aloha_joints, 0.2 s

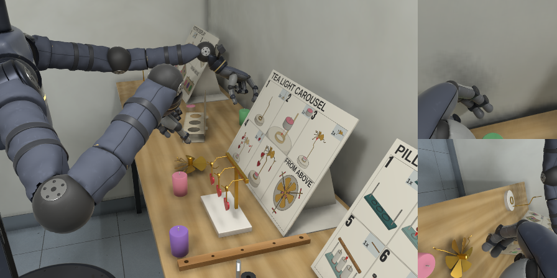R joints 23 67 -8 126 105 -76 -77, 422 -243 946, 51 13 -85, -31 95 -3, 60, tips 15 9 124, 24 84 125, 6 84 125, -10 40 66, -22 39 60. L joints 74 15 -57 39 73 -50 23, 787 106 878, 0 -50 -86, -100 0 0, 61, tips 15 -9 124, 24 -84 125, 6 -85 125, -10 -40 66, -21 -39 60. Torso joints 606. Base. Camera 155 -1129 1355, 34 85 -42, 93 -38 -2
[1.283, 0.264, -0.990, 0.678, 1.267, -0.880, 0.406, 0.63, 0.015, -0.009, 0.124, 0.024, -0.084, 0.125, 0.006, -0.085, 0.125, -0.010, -0.040, 0.066, -0.021, -0.039, 0.060, 0.395, 1.174, -0.132, 2.193, 1.826, -1.323, -1.341, 0.62, 0.015, 0.009, 0.124, 0.024, 0.084, 0.125, 0.006, 0.084, 0.125, -0.010, 0.040, 0.066, -0.022, 0.039, 0.060, 0.606, 0.000, 0.000, 0.000]

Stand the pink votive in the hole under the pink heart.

[1.284, 0.263, -0.989, 0.676, 1.267, -0.880, 0.405, 0.63, 0.015, -0.009, 0.125, 0.024, -0.084, 0.125, 0.006, -0.085, 0.125, -0.010, -0.040, 0.067, -0.021, -0.039, 0.060, 0.196, 1.161, -0.048, 2.142, 1.870, -1.288, -1.623, 0.63, 0.015, 0.009, 0.124, 0.024, 0.085, 0.125, 0.006, 0.084, 0.125, -0.010, 0.040, 0.066, -0.021, 0.039, 0.060, 0.606, 0.000, 0.000, 0.000]
